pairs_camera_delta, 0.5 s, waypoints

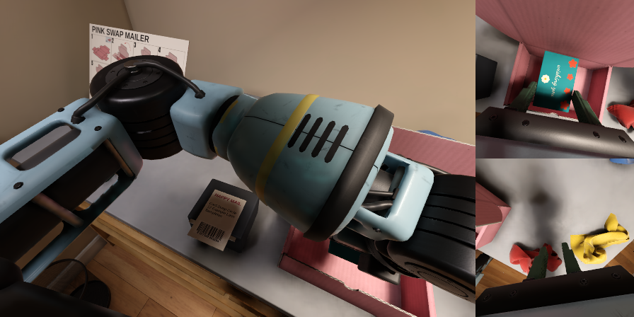R 504 125 293, 3 64 76, 91 -34 25, 28. L 195 135 344, 16 37 91, 90 32 -29, 69. Base. Head 14 46. Camera 460, 0 -70 -72

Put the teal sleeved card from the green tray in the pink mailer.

R: position x=-1 y=+0 z=+1 rotation rx=-0.1 ry=+0.0 rz=+0.0 | L: position x=+12 y=+70 z=+67 rotation rx=-0.1 ry=+1.0 rz=+0.9 grip=-3 | base forward=+0 left=+0 turn_left=+0.0
